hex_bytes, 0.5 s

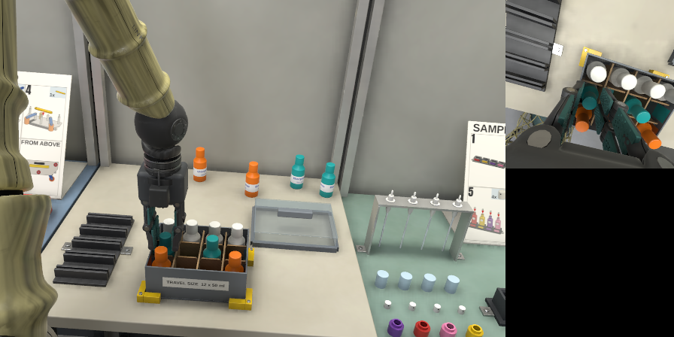R -128 543 728, 1 100 1, 100 -1 -2, 30. Camera 639, 3 47 88, 100 -7 0

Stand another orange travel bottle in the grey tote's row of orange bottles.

A6B9365858008008009F6
